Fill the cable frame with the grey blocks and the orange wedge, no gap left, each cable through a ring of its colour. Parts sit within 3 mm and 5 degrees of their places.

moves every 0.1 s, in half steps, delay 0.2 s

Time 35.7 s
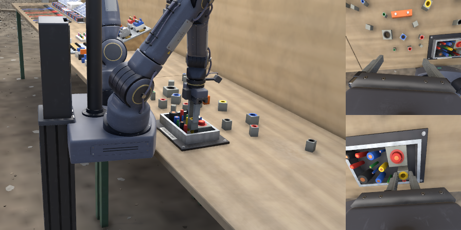C521 R525652638500600500543500410028e518532590 L503596737500600500527500404110e433523705

R498508498
R498510500
R500510500
R500510498
R498508498
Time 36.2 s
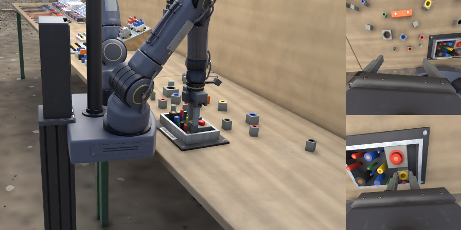C521 R525656638500600500543500410028e519534593 L503596737500600500527500404110e433523705

R498510500
R498510500
R498510498
R498508498
R498508498500500500510e509508504
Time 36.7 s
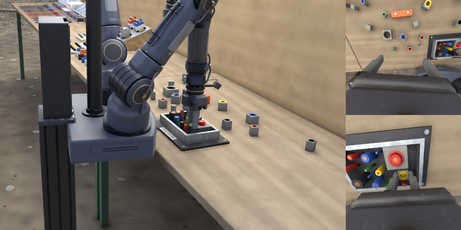C521 R525658638500600500543500410028e520535595 L503596737500600500527500404110e433523705

R500506500500500500505
hold
hold
hold
hold
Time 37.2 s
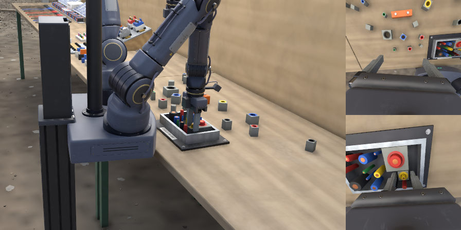C521 R525660638500600500543500410033e522536596 L503596737500600500527500404110e433523705

hold
R498490498
R498478498
R498468498
R506462499500502500514
R533464506500506500500
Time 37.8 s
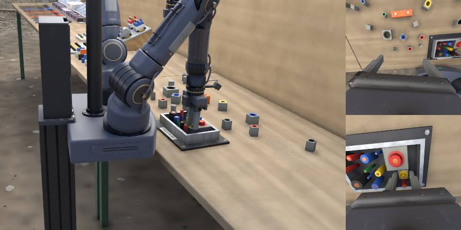C521 R525657638500600500543500410033e520534592 L503596737500600500527500404110e433523705

R562470516500512500500
R582482520500514500500
R592490522500514500500
R593496524500514500500
R593498524500516500500
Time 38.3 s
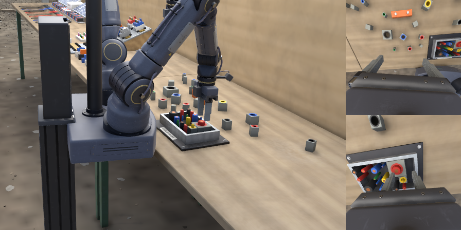C521 R537650642500600500536500407047e522535589 L503596737500600500527500404110e433523705

R595500525500516498500
R593500524500514498500e539542518
R591500524500514498500
R593504522500516498500
R582514520500514498500
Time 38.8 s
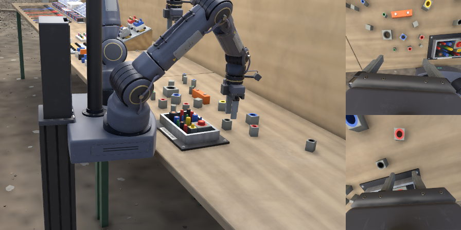C521 R563650649500600500523500403047e532544594 L503596737500600500527500404110e432523705

R568522517500512500500
R549526511500508500500
R529526506500504498500
R512520502
R502512498
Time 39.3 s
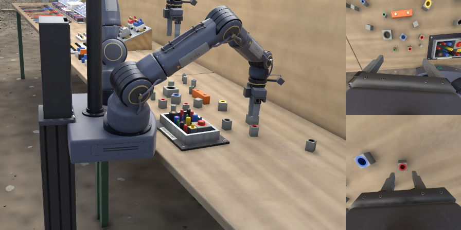C521 R584654654499600499511500401047e540557601 L503596737500600500527500404110e432523705

R498506498
hold
hold
hold
R498518498502502500500
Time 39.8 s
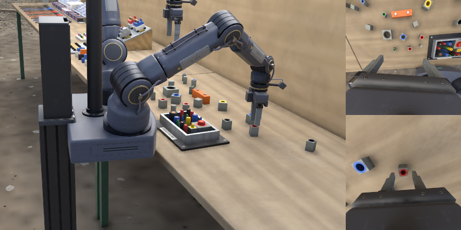C521 R586658654500600500510500401047e542560602 L503596737500600500527500404110e432523705

R498534498502502500476
R498526498
hold
R498500500
hold
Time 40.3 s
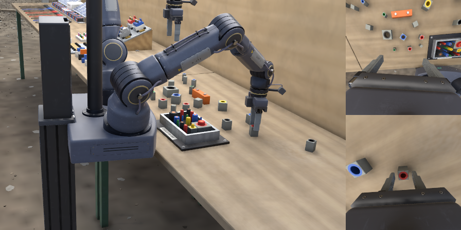C521 R586663655500600500510500400047e543562603 L503596737500600500527500404110e432523705

R500498498500500500485
hold
R498498498
R498496498500500500490
R498482498
R498464500
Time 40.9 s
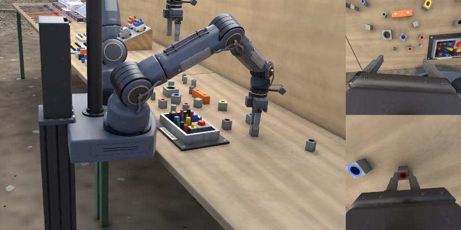C521 R586663654500600500510500400028e543563603 L503596737500600500527500404110e432523705

R494442501500498498500
R485426501500496500500
R457424510500492500500
R427436518500488500500
R406460524500484500500e467456494
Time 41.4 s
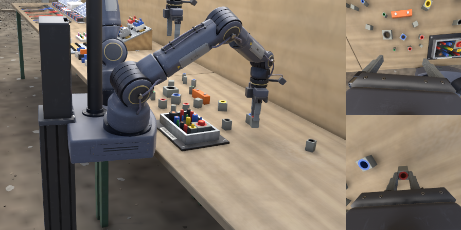C521 R584651655500600500511500401028e540556601 L503596737500600500527500404110e432523705

R397484529500484502500
R397496529500486502500
R396498531500486500500
R390498530500486500500
R393498528500486500500
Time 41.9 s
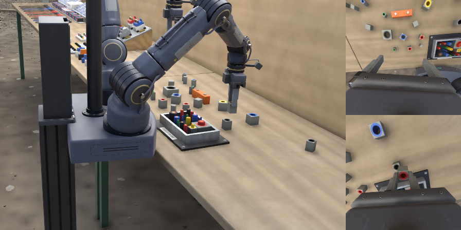C521 R557642663500600500525500403028e528543602 L503596737500600500527500404110e433523705

R395498528500486500500
R396500531500486500500
R403500526500486502500
R419502521502488502500
R438504516e486500520
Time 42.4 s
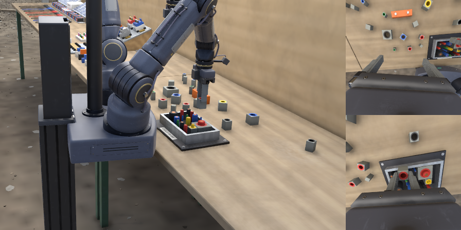C521 R531642671501600500537500407028e520538608 L503596737500600500527500404110e433523705

R453508511500496500500e492502519
R473512505
R490512500
hold
hold
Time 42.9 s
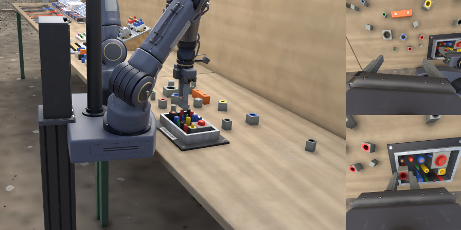C521 R515645675500600500543500410028e516538614 L503596737500600500527500404110e433523705

hold
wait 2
R498502498
R498504498
R498508498
R498510498
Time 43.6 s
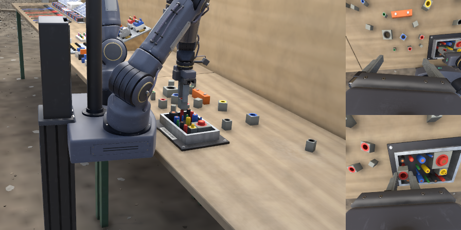C521 R515646675500600500543500410028e516538614 L503596737500600500527500404110e433523705

R498510498
R498508498
R498510498
R498510498
R498508498
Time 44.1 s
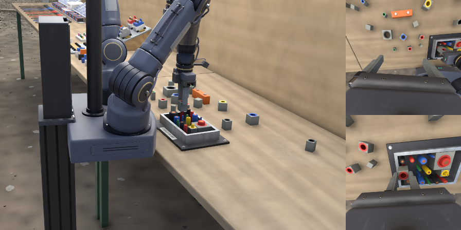C521 R515648675500600500543500410028e517539615 L503596737500600500527500404110e433523705

R498510498
R498510498
R498510498
R498510498
R498510498
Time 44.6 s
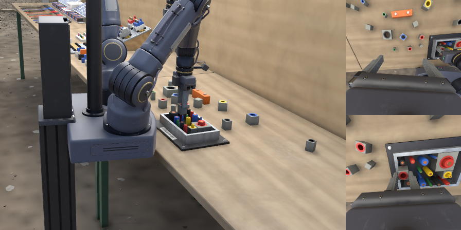C521 R515651675500600500543500410028e517540617 L503596737500600500527500404110e433523705

R498508498
R498510498
R498510498
R498510498
R500510498
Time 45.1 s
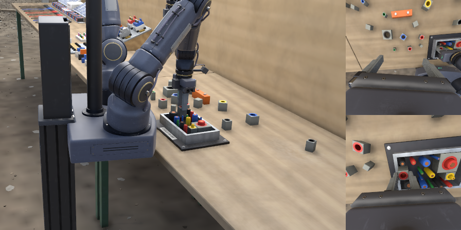C521 R515654675500600500543500410028e518542618 L503596737500600500527500404110e433523705

R500510498
R498508498
R498508498
R498508498500500500510
R498506498500500500505
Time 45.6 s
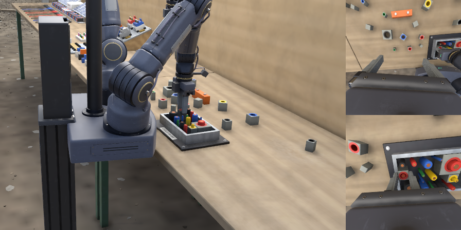C521 R515658675500600500543500410028e518543620 L503596737500600500527500404110e433523705

hold
hold
hold
hold
hold
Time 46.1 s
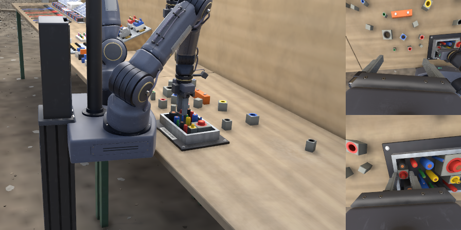C521 R515659675500600500543500410033e518544621 L503596737500600500527500404110e433523705

hold
R498486498
R503474496
R515464495
R534460492500500500514
R562468487
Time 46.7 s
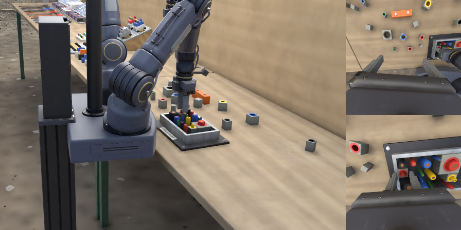C521 R516655675500600500543500410033e518542619 L503596737500600500527500404110e433523705

R583480483
R591492483500502500500
R595498482e540524473
R593502481
R593504481
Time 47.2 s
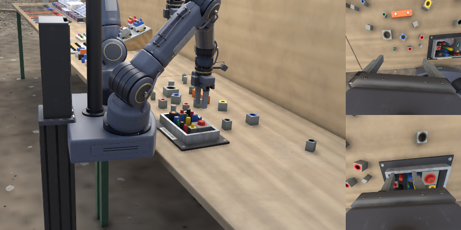C521 R536650672500600500542500409047e524543611 L503596737500600500527500404110e433523705

R582512485
R566522486
R549526489
R530528494
R513522496
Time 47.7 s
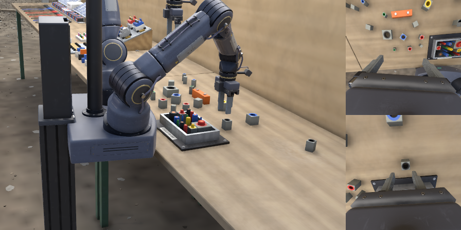C521 R558653668499600500542500409047e533551607 L503596737500600500527500404110e432523705

R502512498
R498504498
hold
hold
hold
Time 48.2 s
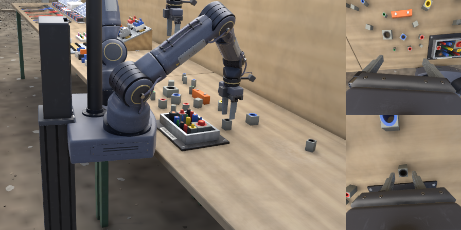C521 R561658668500600500542500409047e536554608 L503596737500600500527500404110e432523705

R496518499
R494534499502502498476
R496528497
R498508498500500500500
hold
hold
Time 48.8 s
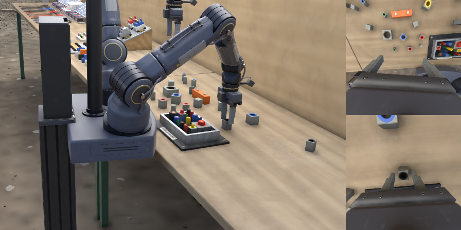C521 R561663668500600501541500409046e536556610 L503596737500600500527500404110e432523705

hold
R498500498500500500490
hold
R498490498500500500490
R498476498
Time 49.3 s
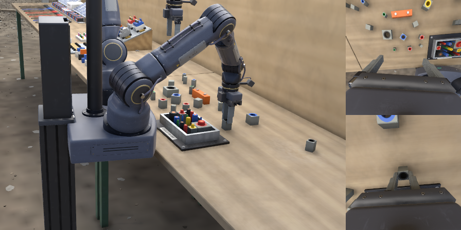C521 R561663668500600500542500409028e537557610 L503596737500600500527500404110e432523705

R498458498502498500500
R496446497500492500500
R493444495500484500500
R487450491500472500500
R480460486500466500500e496482471
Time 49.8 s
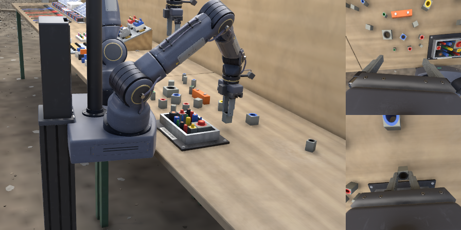C521 R560653668500600500546500411028e535553608 L503596737500600500527500404110e432523705

R475466483500464500500e496482471
R469472482500464500500e493482472
R465478479500464500500
R462484476500464500500
R460490476500464500500
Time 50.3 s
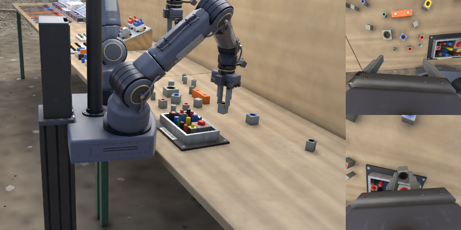C521 R554644664500600501572500430028e532547600 L503596737500600500527500404110e432523705

R458494476500462500500
R460498476500464500500
R460498476500464500500
R458498476500464500500
R458498476500464500500
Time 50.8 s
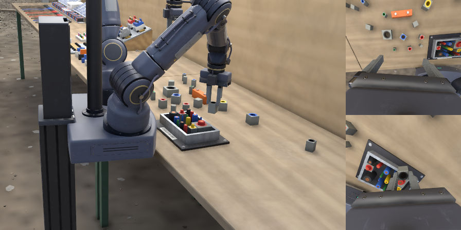C521 R542642657500600501593500462028e529541592 L503596737500600500527500404110e433523705

R460500476500464500500
R460500476500464500500
R460498476498464500500
R460498476498464502500
R458500476500464502500
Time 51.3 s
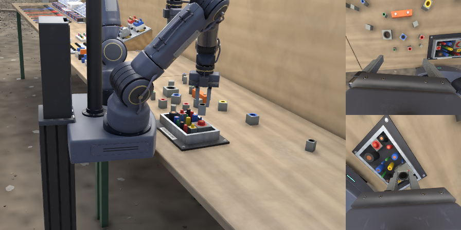C521 R531642651501600500600499496028e527538587 L503596737500600500527500404110e433523705

R459500478502464500500
R460500476500464500500
R462500476500466500500
R465502479500470500500
R469504482500476500500e502500492
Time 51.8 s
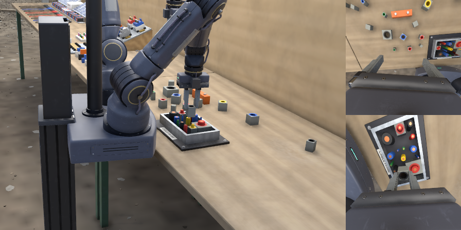C521 R522643646500600500596500527028e525537583 L503596737500600500527500404110e433523705

R472506484500484500500e503502494
R480510488500490500500
R489512494
R494510497
hold
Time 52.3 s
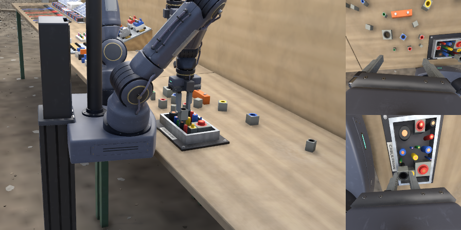C521 R515645642500600500590500543028e525536582 L503596737500600500527500404110e433523705

hold
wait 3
R498502498
R500504498
R500508498
R498510498
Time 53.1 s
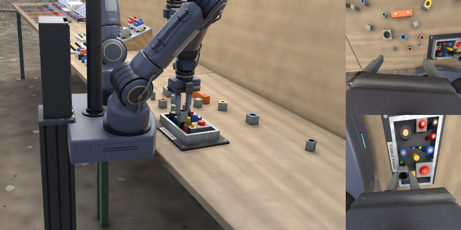C521 R515646642500600500590500543028e525537583 L503596737500600500527500404110e433523705

R498510498
R498508498
R498510498
R498510498
R498510500
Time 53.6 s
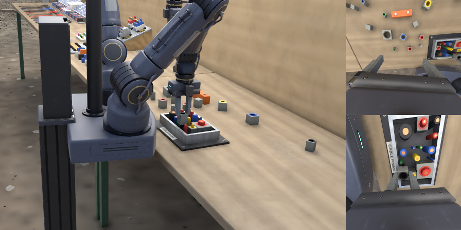C521 R515649642500600500590500543028e526538584 L503596737500600500527500404110e433523705

R498510500
R500510498
R498508498
R498510498
R498510498
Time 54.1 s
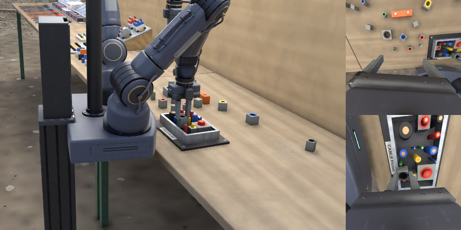C521 R515652642500600500590500543028e528539586 L503596737500600500527500404110e433523705

R498510500
R498508500
R498510498
R498510498
R498510498
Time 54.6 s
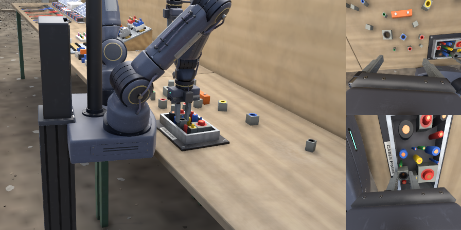C521 R515655642500600500590500543028e529540588 L503596737500600500527500404110e433523705

R498510498
R498510498
R500508498
R498508498500502500510
R498506500500502500505
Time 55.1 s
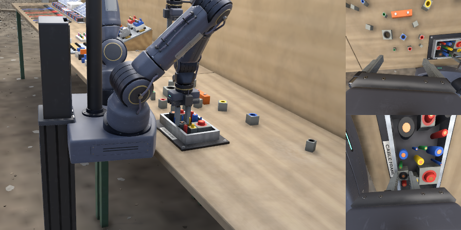C521 R515658642500600500590500543028e530542591 L503596737500600500527500404110e433523705

hold
hold
hold
hold
hold
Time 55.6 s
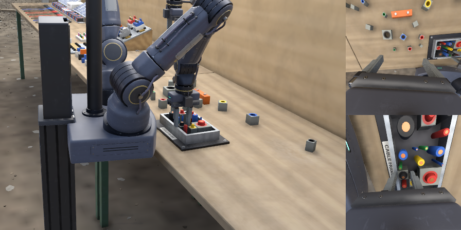C521 R515659642500600500591500542033e530542591 L503596737500600500527500404110e433523705

hold
R498486498
R503472496
R517462495502506500500
R540460492504514499514
R567470489504520499500
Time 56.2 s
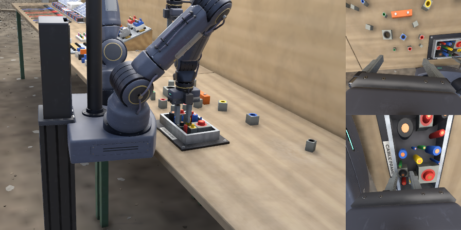C521 R516655641500600500591500542033e529541589 L503596737500600500527500404110e433523705

R591482485506524499500
R601492483506526499500
R601498483506526499500
R601498483506526499500e520522469
R603498483506528499500e522526472
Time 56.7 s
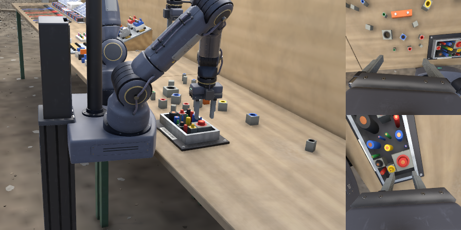C521 R540650638501600506598498520047e530541575 L503596737500600500527500404110e433523705

R601500485507526497500
R601500485507526497500
R601498485506526499500
R601498483506526499500
R599498483507526497500
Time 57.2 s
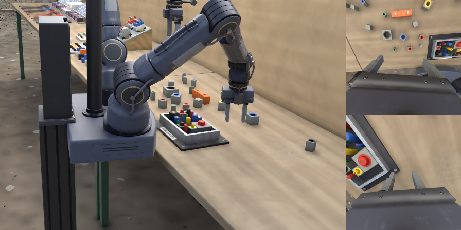C521 R566650634503599511600497497047e534546570 L503596737500600500527500404110e432523705

R603498483507528497500
R601498485506528499500
R603498485506528499500
R603498483507526497500
R599498485507526497500
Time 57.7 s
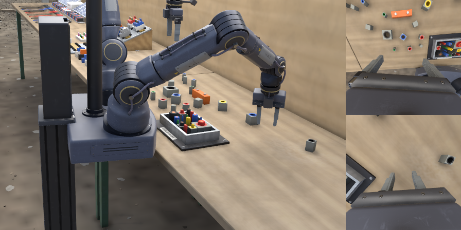C521 R597649630507598516595498468047e543558571 L503596737500600500527500404110e432523705

R601500483507526497500
R596504486507526497500e532564525
R588510487506524499500
R576518488504520499500
R553524492503512496500
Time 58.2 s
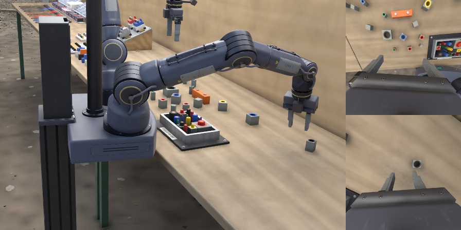C521 R622650626512597519586499448047e549570575 L503596737500600500527500404110e432523705

R532526494
R515520495
R504512499
R500504500
hold
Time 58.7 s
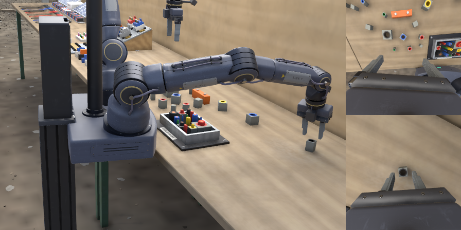C521 R633656625514597520582500442047e554584582 L503596737500600500527500404110e432523705

hold
R498520502
R497538504500500502476
R498530502
hold
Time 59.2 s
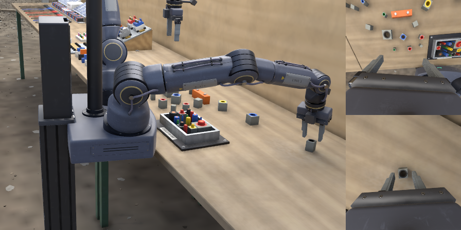C521 R633660625514597519582500442047e554585582 L503596737500600500527500404110e432523705

R498500498
hold
R498500500
R498500500502500500490
hold
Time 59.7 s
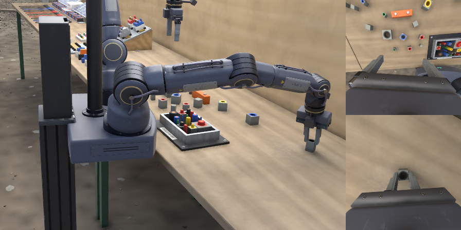C521 R633663625514597519582500442029e555588583 L503596737500600500527500404110e432523705

R498496500500500500490
R498484500
R496464499
R494440501500496498500
R485424505500490498500
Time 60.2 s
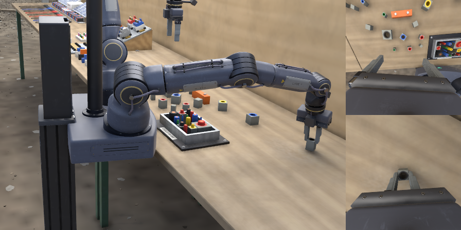C521 R633661625513597520582500442028e555588583 L503596737500600500527500404110e432523705

R460422519500482500500
R431436531500476502500
R410458542500474500500
R401482546502474500500e477446471
R397496549502472502500e480460478
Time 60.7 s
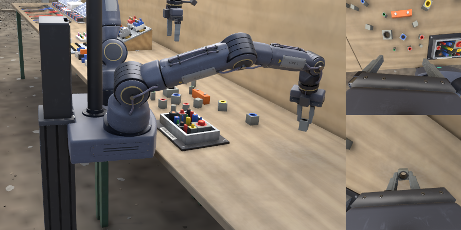C521 R623643630511597521589500455028e551572579 L503596737500600500527500404110e432523705

R399498548500472502500e480464488
R399498550500472500500e480466496
R397498547500472500500e482470500
R397500547500472500500e485474505
R397498547500472500500
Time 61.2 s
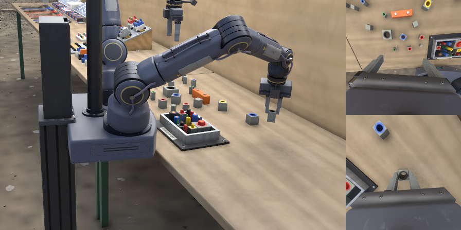C521 R592642645505597524598500482028e543558574 L503596737500600500527500404110e432523705

R397498549500472500500
R399498548500474502500
R397498547502474502500
R397498547502472500500
R399498546500472500500
